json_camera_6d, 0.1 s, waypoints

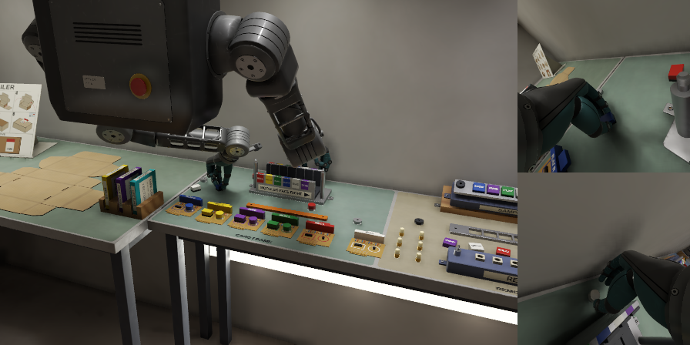R 191 -6 1605, 0 93 38, 95 -12 29, 37, tips 15 21 124, 24 72 125, 7 73 125, -10 40 66. L -128 38 1555, -6 89 45, 63 38 -68, 14, tips 15 -30 124, 24 -59 126, 7 -60 125, -10 -40 59. Base. Camera 650, 0 -93 -38
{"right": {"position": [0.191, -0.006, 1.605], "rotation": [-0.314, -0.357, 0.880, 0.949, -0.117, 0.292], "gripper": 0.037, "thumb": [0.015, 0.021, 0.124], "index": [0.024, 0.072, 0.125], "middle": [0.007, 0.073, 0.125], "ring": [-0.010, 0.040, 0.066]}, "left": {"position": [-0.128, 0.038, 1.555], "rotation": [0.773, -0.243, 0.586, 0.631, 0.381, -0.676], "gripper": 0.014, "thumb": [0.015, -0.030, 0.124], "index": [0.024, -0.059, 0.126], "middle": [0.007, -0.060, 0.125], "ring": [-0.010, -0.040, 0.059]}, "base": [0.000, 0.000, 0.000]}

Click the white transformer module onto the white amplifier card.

{"right": {"position": [0.192, -0.007, 1.605], "rotation": [-0.314, -0.357, 0.880, 0.949, -0.116, 0.292], "gripper": 0.037, "thumb": [0.015, 0.021, 0.124], "index": [0.024, 0.073, 0.125], "middle": [0.007, 0.073, 0.125], "ring": [-0.010, 0.040, 0.065]}, "left": {"position": [-0.148, 0.027, 1.529], "rotation": [0.852, -0.198, 0.485, 0.521, 0.417, -0.744], "gripper": 0.000, "thumb": [0.017, -0.049, 0.118], "index": [0.022, -0.048, 0.122], "middle": [0.006, -0.051, 0.121], "ring": [-0.010, -0.040, 0.058]}, "base": [0.000, 0.000, 0.000]}
